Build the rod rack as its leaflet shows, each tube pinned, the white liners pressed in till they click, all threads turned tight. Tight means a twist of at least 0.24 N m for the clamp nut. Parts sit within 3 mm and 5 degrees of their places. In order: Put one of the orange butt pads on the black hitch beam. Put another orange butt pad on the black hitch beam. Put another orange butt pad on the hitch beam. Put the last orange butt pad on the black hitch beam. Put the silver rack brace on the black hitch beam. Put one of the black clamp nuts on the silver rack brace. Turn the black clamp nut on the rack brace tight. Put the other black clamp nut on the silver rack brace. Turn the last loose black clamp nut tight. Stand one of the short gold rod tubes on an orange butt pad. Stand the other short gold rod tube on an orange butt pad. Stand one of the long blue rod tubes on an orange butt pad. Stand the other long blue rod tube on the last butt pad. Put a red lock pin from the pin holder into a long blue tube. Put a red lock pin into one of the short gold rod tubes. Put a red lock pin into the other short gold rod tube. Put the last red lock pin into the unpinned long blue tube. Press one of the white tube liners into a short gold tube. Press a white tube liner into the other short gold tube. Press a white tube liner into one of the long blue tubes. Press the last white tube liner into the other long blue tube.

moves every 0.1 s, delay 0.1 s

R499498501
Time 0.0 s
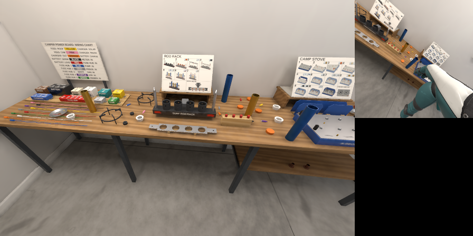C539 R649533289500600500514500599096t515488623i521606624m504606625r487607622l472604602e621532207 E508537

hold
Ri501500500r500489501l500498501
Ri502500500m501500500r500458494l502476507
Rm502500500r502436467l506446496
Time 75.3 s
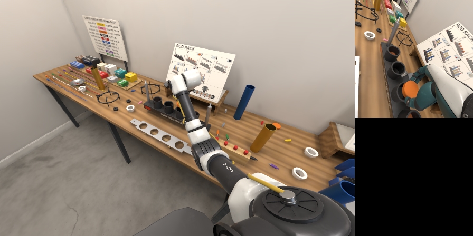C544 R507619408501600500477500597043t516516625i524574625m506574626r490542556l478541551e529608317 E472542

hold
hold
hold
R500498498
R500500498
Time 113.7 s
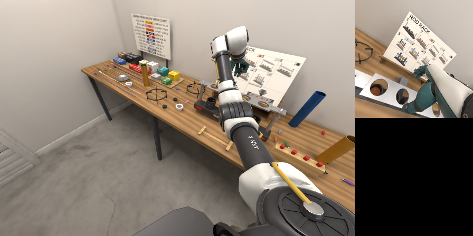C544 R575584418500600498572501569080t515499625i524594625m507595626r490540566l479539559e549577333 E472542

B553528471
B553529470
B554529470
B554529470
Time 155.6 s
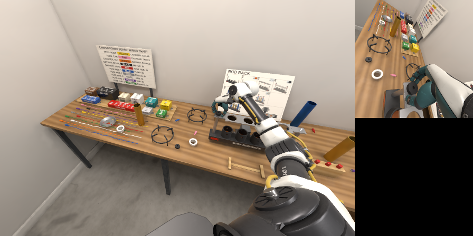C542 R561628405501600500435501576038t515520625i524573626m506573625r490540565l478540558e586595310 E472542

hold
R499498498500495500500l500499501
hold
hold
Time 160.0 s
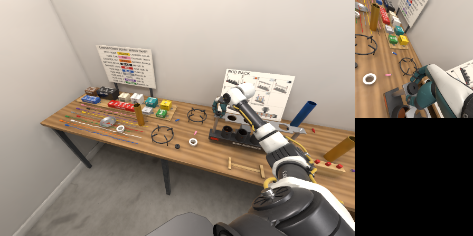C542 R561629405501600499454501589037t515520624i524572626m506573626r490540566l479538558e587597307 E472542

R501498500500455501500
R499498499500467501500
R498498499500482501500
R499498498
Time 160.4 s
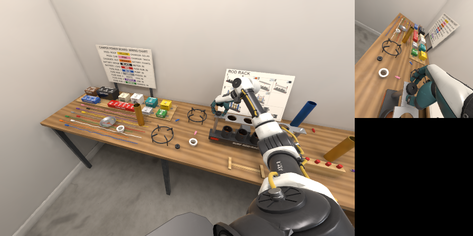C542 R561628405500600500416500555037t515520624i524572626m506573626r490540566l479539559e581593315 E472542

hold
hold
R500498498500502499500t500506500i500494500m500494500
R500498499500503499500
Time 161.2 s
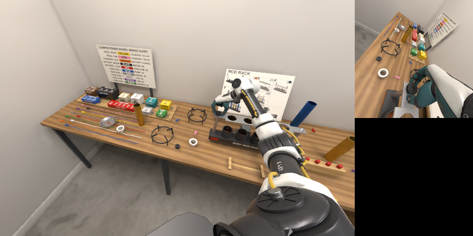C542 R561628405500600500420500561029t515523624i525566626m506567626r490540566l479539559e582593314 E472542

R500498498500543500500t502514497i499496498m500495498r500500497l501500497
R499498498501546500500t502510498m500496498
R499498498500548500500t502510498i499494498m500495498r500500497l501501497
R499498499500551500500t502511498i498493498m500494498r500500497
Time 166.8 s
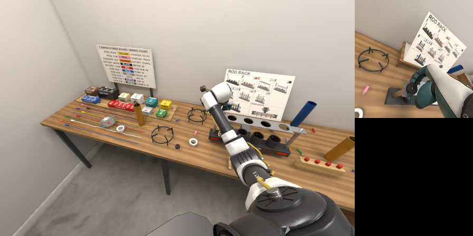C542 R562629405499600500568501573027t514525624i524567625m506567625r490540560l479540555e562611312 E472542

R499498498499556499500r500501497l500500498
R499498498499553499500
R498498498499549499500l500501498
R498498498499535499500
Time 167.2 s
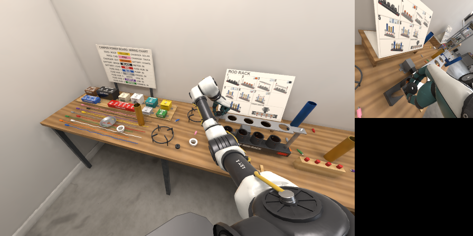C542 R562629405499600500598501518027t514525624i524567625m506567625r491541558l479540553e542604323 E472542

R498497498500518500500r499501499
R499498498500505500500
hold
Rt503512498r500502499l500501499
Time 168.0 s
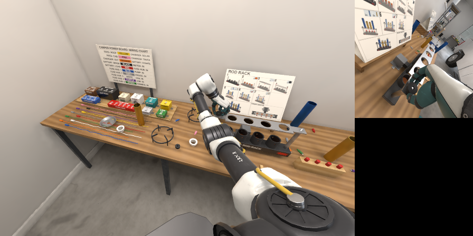C542 R562629405500600499599500490028t514525624i524568625m506568626r490542556l478542551e536595328 E472542

R499498499500461501500i500503500m500504500
R500498498500451501500
R501498498500446500500
R500498498501444500500i500501500m500502500r500499502l501499502
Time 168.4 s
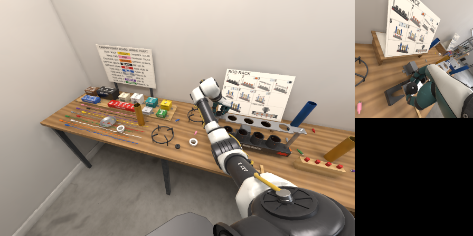C542 R562629405499600499591501541035t514521624i524571625m506572626r490542557l478541552e545606321 E472542

R500498498501443500500r500499504l501498503
R500498499500443501500i500501500r500499503l501499506
R500498499500443501500r500499506
R499497499500444501500l500500503
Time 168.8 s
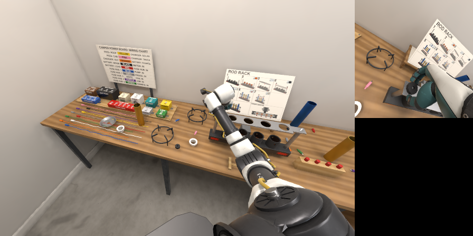C542 R561629405501600499546500589037t514521624i524572625m506573626r490541560l479539555e566611310 E472542

R499497498500444501500r500500504l500500502
R499497499500447502500r500500502
R500498499500452502500
R500498500500455502500r500500501
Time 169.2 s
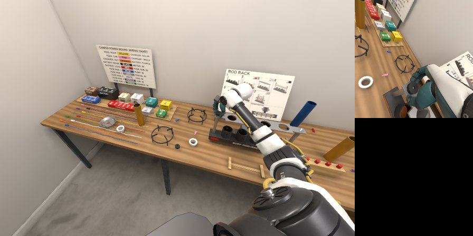C542 R561629405501600499466501594037t514521624i524572625m506573626r490540565l478539559e586600306 E472542

R501498500500455501500l500500501
R500497500500456501500
R499498499501468501500
R498498499501484501500
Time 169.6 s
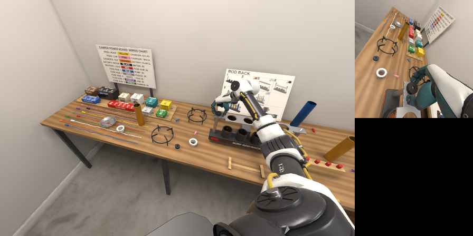C542 R561629405501600499420501560037t514521624i524572625m506573626r490540566l478539560e583594313 E472542

R500498498500496500500
hold
hold
R499498499500501500500t501504501i500495500m500494500
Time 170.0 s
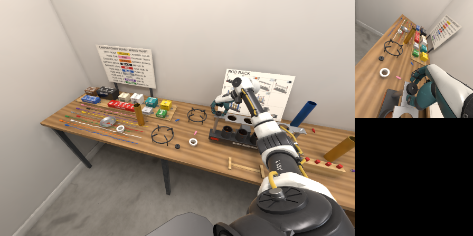C542 R561629405500600500416500554037t514521624i524572625m506573626r490540566l478539560e581593316 E472542

R499498499500502500500
R499498499500505500500t501504500i500495500m500494499
R500498498500509500500t500500499i500495500m500494500
R500499498500522500500i500497500m500494500
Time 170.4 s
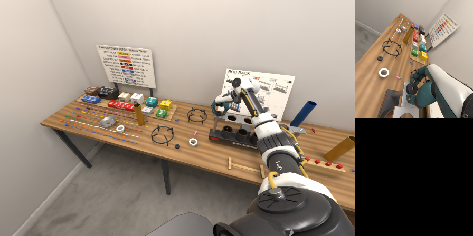C542 R561629405500600499417500556030t515523625i524568625m506568626r490540566l478539560e581593315 E472542

R500498498500535499500t501505499i499499499m500499499
R500498497500543499500t502511499i499497499m500498498r500501498l501500498
R500498498501546500500t502516497i499495498m500495496r500500497
R499498498501547500500m500492497l501500497
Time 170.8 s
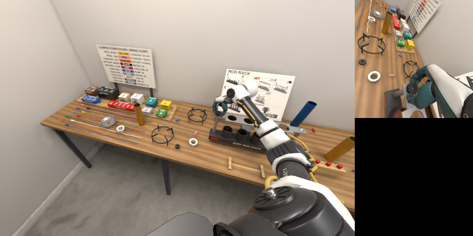C542 R561629405500600499452501588028t515525624i524567625m506569626r490540565l479539559e587595308 E472542

R499498499500551500500t501512497i499493498m499491497r500500497
R499498499500554500500r500500497l501500497
R499498499500556499500r500500497
R499498499500557499500r500500497l500500498
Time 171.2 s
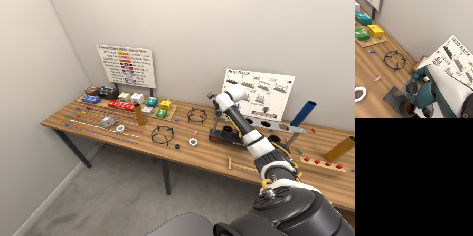C542 R561629405499600499509501600027t515526624i524567625m506568625r490540562l479539556e580605306 E472542

R499498499499557499500r500500497l500500498
R499498499499557499500
R499498499499557499500r500501498l500501498
R499498498499556499500
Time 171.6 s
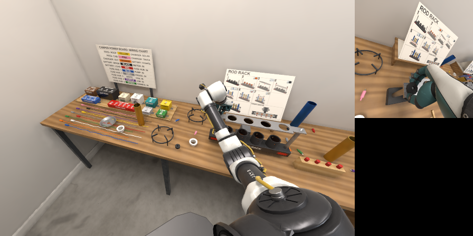C542 R562629405499600500581501559027t515525624i524566625m505567625r491540558l479539553e556611314 E472542

R499498498499552499500
R499498498499549499500r499501499l500501499
R499497498500536499500
hold
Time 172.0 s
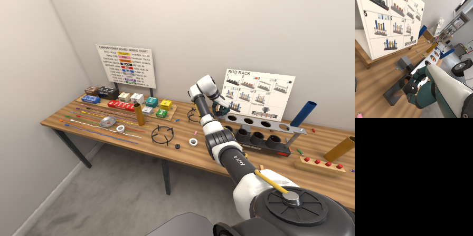C542 R562629405500600500600500495026t514525624i524566625m505567625r490541557l478541552e539600326 E472542

R499497497500505500500r500501499l500501499
hold
hold
R499498498500496500500t501509498i499496499m500495498r500501500
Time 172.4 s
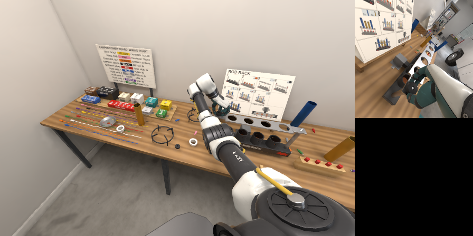C542 R561629405500600500599500486027t514525624i524566625m505567625r490542556l478542551e536595328 E472542

R499498498500490500500t500503500i500499500m500499500r499500500
R499498498500475500500t500499500i500501500m500501500r500499500
R499498498500462500500t499496500i500503500m500503500r500499500
R500498498500451500500t499496500i500503500m500503500
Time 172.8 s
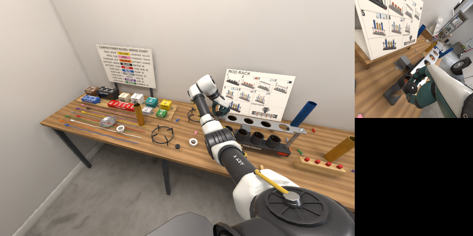C542 R561629405500600499600500507029t515524624i525568625m505569626r490542556l478542551e538599326 E472542

R500498499500446500500
R500498499501444500500i500502500m500503500r500500501l500499501
R500498499501444501500r500499504l501498503
R500498498500444501500t501500500i499502500m501501500r500499503l501497504
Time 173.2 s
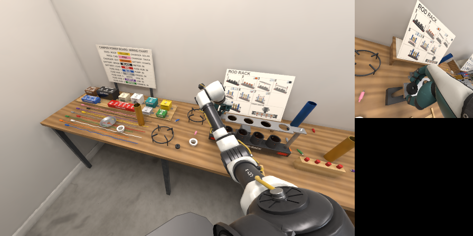C542 R562629405500600499577500563035t514521624i525571625m505571626r490541556l478542551e554611315 E472542

R499498498500444501500r500499506l501498505
R499498498500443501500
R499498499500443501500
R500497499500446502500r500500502l500500502
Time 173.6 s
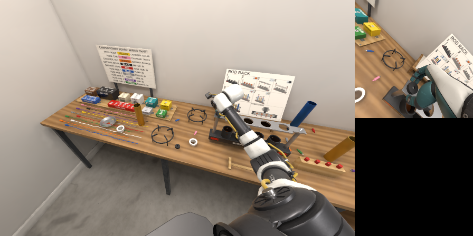C542 R561629405501600499503501600037t515521624i524573625m506573626r490540563l479539557e577607307 E472542

R500497500500451502500r500500502
R500497500500455502500r500500502l500500502
R500498500500455501500r500500502
R500498500500456501500
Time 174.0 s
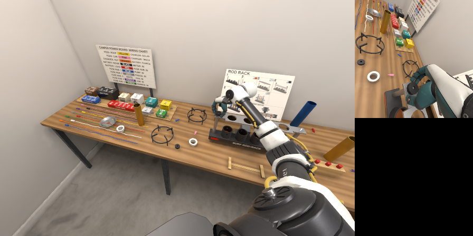C542 R561629405501600499442501581037t515521624i524573625m506573626r490540565l478539559e587596308 E472542

R499498500501467501500
R498497499501483501500
hold
hold
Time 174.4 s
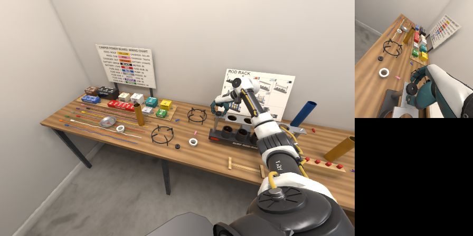C542 R561629405500600500416500554037t515521624i524573625m506573626r490540566l478539559e581593315 E472542

R501498498500500500500
hold
hold
R499498498500501500500t500505500i500495500m500494500
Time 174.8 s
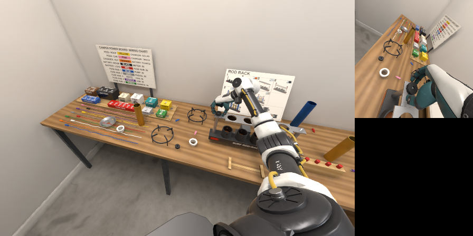C542 R561629405500600500416500554037t515521624i524573625m506573626r490540566l478539559e581593316 E472542

R499498498500502500500
R499498498500505500500i500495500m500494500
R499498498500509500500t500499500i500495500m500499499
R500498498500522499500i500495500
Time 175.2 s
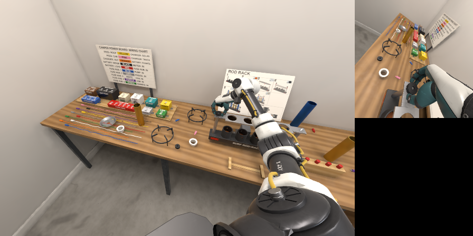C542 R561629405500600500418500557030t515524625i524568625m506568626r490540566l478539559e581593315 E472542

R500498498500535499500t500502500i500499500m500498499
R500498498500543500500t501507499i499498499m500495499r500500499
R500498498501546500500t501512498i499496499m500493499r500500497l501501498
R500498499500547500500t502514497i499493498m500492498
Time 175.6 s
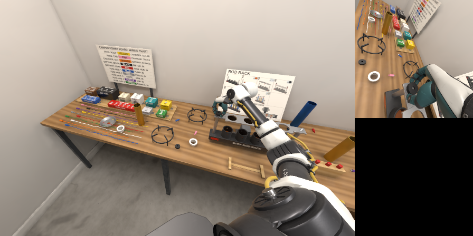C542 R561629405500600499452501588028t515524624i524567626m506568626r490540565l478539559e588595308 E472542

R499499499500551500500t501510497i499493498r500500497l501501497
R499498499500554500500t501511497m500491497r500500497
R499498499500557499500l500500498
R499498499500557499500r500500497l500500498
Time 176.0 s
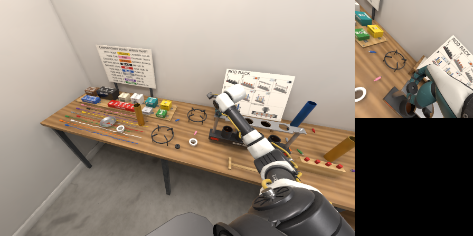C542 R561629405499600500518500598027t515525624i524567625m507567626r490540562l479540556e580605306 E472542

R499498498500557499500t500512497l500500498
R499498498499557499500m499493497r500501497l500501498
R499498498499557499500
R499498498499556499500r500501498l500501498
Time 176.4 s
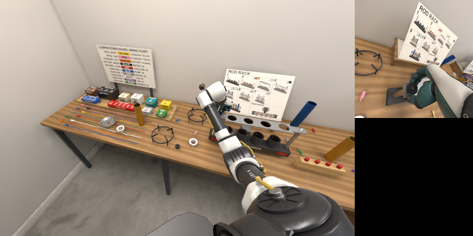C542 R562629405499600500581501559027t515525624i524567625m506567625r490540559l479541553e556611314 E472542

R499498498499552499500
R499497498499548500500
R499497497499535500500r499501499l500501499
R499497497500518500500
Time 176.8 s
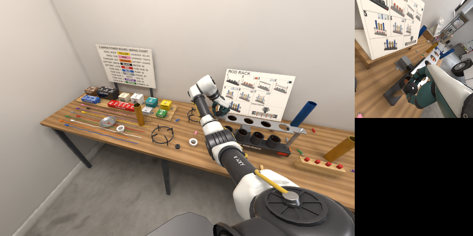C542 R562629405499600500600501495027t515525624i524566625m506567625r490541557l478541552e539600325 E472542

hold
Rr500501499
hold
R499497498500499500500t500508498i499496499m500494498
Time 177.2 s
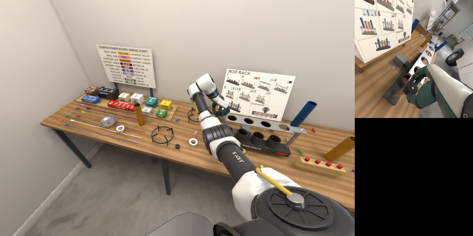C542 R561629405500600500599500486027t515525624i524567625m506567625r490542556l478542551e536595328 E472542

R498497498500496500500t500502500i500499500m500498500
R499497498500489500500t500499500i500501500m500501500r500499501
R499498498500474500500t500496500i500503500m500503500
R499498498500460500500i500503500m500504500
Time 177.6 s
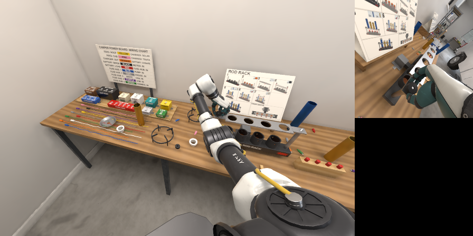C542 R561629405500600500600500495029t515524624i524568626m506568626r490542556l478542551e537597327 E472542

R500499498500450500500m500503500
R500498499500446501500t500499500
R500498499500444501500i500502500m500501500r500500501l500500501
R500498499500443500500r500498503l501498503
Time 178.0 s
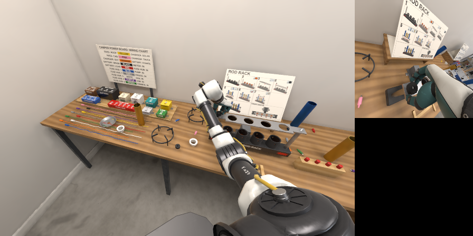C542 R561629405500600499582501557035t515521624i524571626m506572626r490541557l478542551e549609317 E472542

R500498498500443500500r500499506l501497504
R499498498500444501500i499501500r500500504l500499504
R499497498500444502500r500499503l500499502
R499498499500444502500r500500502l500500502
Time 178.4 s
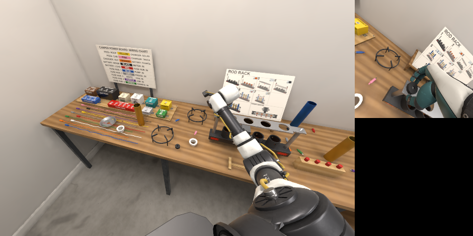C542 R561629405501600499520501598037t515521624i524573626m506572626r490540562l478540556e572609308 E472542

R499497499501447502500r500500502
R499497499501452502500r500500502l500500502
R500497500500454501500r500500502
R500498500500455501500r500500502l500500502
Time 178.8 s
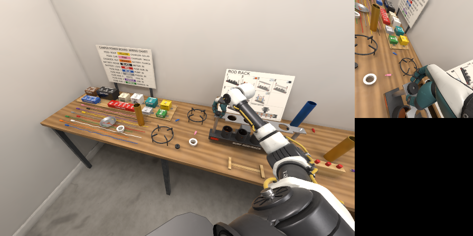C542 R561629405501600499460501592037t515521624i523573626m506572626r490540564l478540557e587597306 E472542

R500498500500456501500
R499498499500469501500l501500501
R498497499500485501500
R499498498500496500500
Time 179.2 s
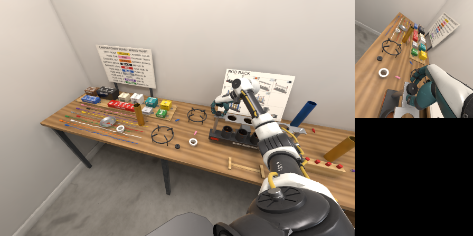C542 R561629405500600499417500555037t515521624i523573626m506572626r490540566l479540559e582593314 E472542

Rl500499500
hold
Rt500504501i500494500m500494500
R500498499500502500500
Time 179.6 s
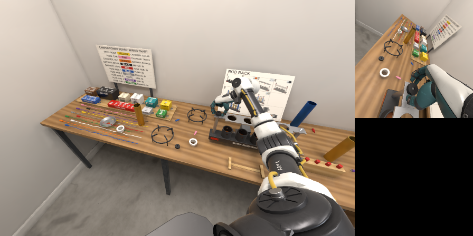C542 R561629405500600500416500554037t515521624i523573626m506572626r490540566l479539559e581593315 E472542

R499498499500503500500t500505500i500494500m500494500
R499498498500505500500t500501500i500494500m500494500
R499498498500510500500t500500499i500494500m500499499
R500498498500518500500t500505499i500498500m500497499
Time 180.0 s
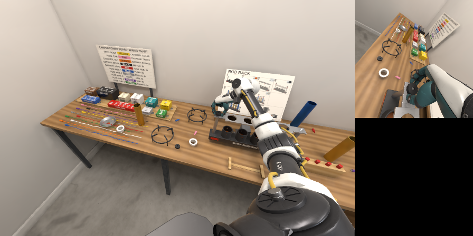C542 R561629405500600499419500558029t515523625i524566626m506567627r490540566l479539559e581593315 E472542

R500498498500524500500t502519495i499494497m500491496r500501498l500501499
R500498498501527500500t504530491i498489496m500486495r500500497l501500497
R500498498501528500500t504526492l501501497
R499498499501529500500r500500497
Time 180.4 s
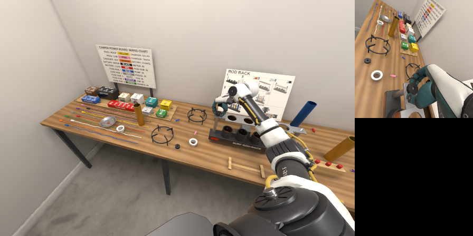C542 R561629405500600500441500581026t515525624i524565625m506567626r490540564l479539558e587595309 E472542

R499498499500528500500i498487496m499486494r500500497l501500498
R499498499500528500500t502523493l500500498
R499498498500528499500t502524493r500500497l500500498
R499498498500529499500l500500498
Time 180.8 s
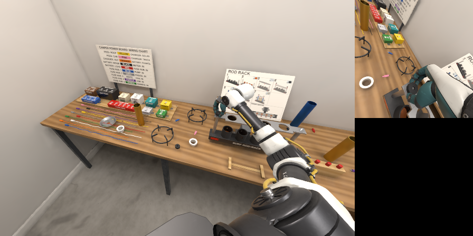C542 R561629405500600500474500597025t515526624i524565625m505566626r490540561l479540555e588598305 E472542

R499498498499529500500t503525492r500501497l500501498
R499498498499528500500t503528490i498485495m500484493l500501498
R499498498500528500500t504532488i498483494m500483492l500501498
R499498498500528499500t504533487i497483494m500482492r499501498
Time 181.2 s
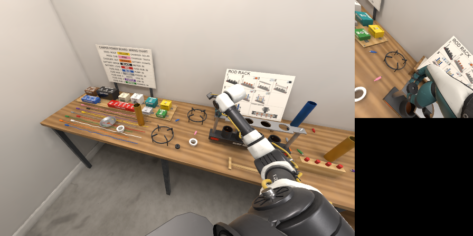C542 R561629405500600500508500600025t515526624i524565625m505567626r490541558l479540553e580605306 E472542

R499497498500528499500l500501499
R499497498499528499500
R500498498499528500500m500481492r500502499
R500498497500529500500
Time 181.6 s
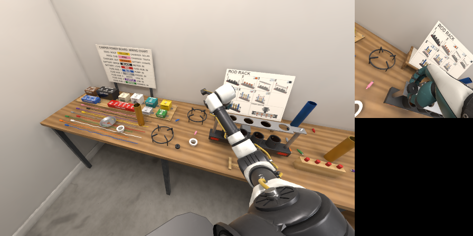C542 R561629405500600500543500590025t513526624i524565625m505567626r490541556l478541551e568611309 E472542

R500498497500528499500
R500498497499528499500t509532488i497483494
R500497497499526500500
R500497496499520500500
